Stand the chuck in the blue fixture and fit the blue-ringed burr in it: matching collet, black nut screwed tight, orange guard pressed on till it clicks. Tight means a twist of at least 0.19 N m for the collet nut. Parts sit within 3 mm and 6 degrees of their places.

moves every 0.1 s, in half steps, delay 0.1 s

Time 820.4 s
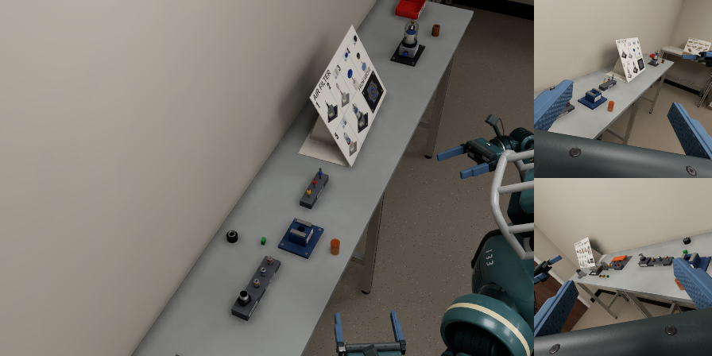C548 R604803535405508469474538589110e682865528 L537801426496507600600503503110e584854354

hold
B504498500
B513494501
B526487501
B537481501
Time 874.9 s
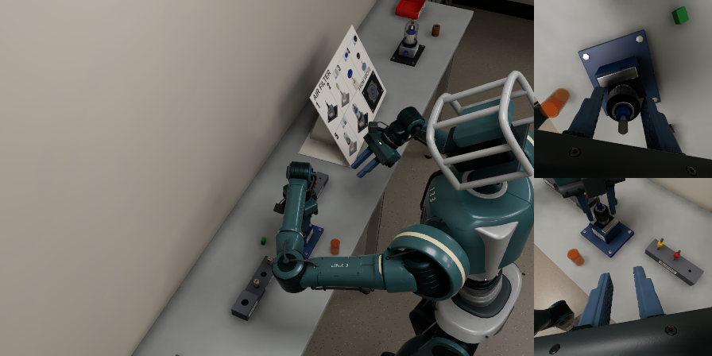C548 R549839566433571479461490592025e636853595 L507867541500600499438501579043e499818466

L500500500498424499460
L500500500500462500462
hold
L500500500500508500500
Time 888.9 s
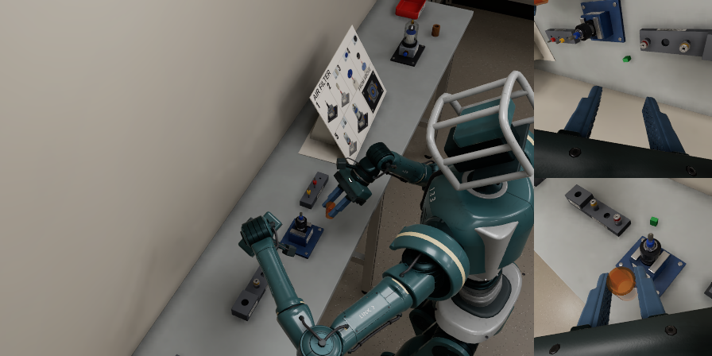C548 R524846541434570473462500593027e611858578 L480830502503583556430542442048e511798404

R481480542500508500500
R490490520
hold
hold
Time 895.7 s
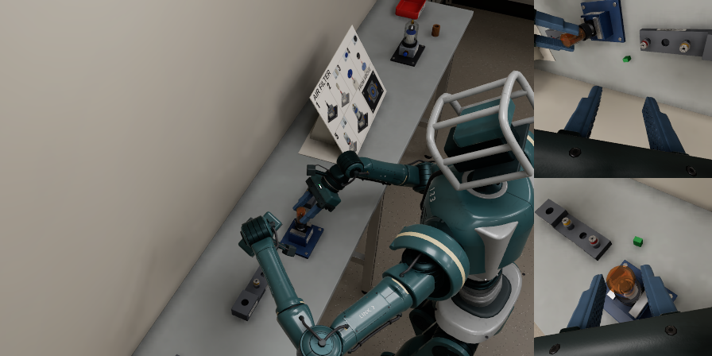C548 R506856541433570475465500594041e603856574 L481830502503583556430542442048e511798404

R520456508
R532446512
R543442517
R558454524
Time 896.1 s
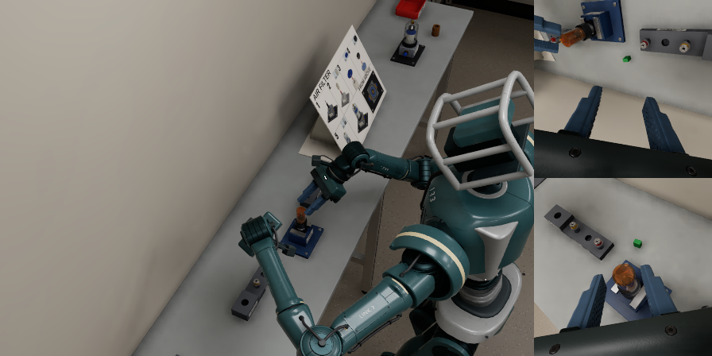C548 R510848542433570475465500594041e603854577 L480830502503583556430542442048e511798404

R569464527501500498500e529504523
R573476528e535508521
R568484525e539508522
R551490519e530506517
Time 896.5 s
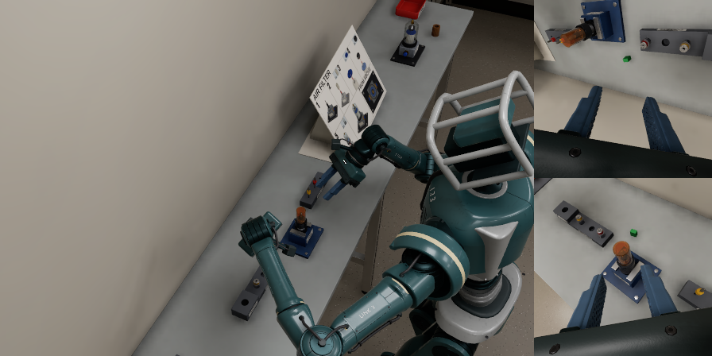C548 R524839548433570475465500594041e609854582 L481830502503583556430542442048e511798404

R532494512
R515498505
hold
hold
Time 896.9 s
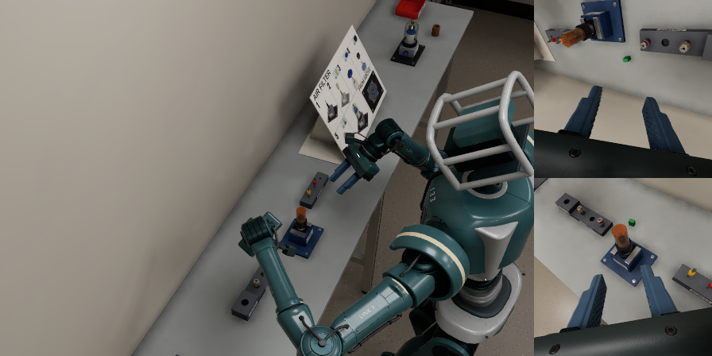C548 R532837551433570475465500594041e613855585 L481830502503583556430542442048e511798404

hold
hold
hold
hold
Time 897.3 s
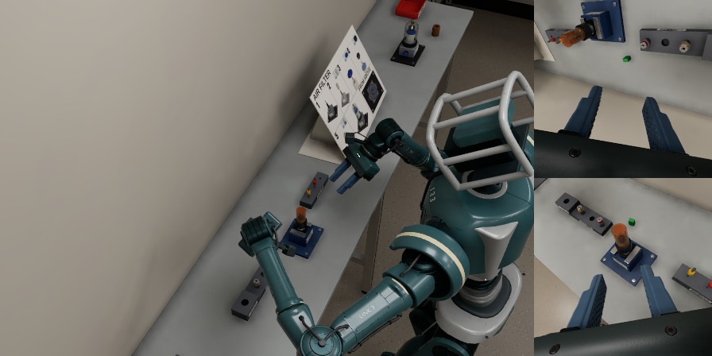C548 R532837551434570475465500594041e613855585 L480830502503583556430542442048e511798404

hold
hold
hold
hold
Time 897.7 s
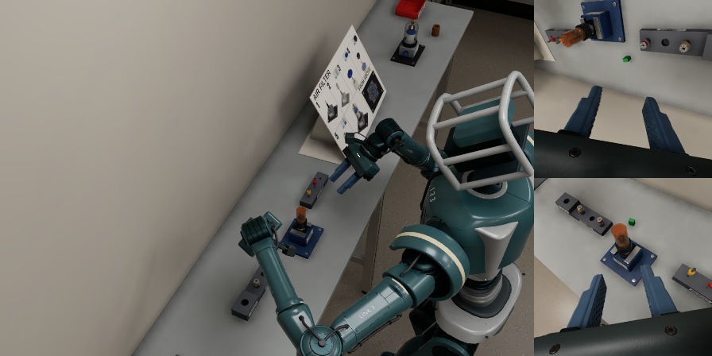C548 R532837551434570475465500594041e613855585 L481830502503583556430542442048e511798404

done
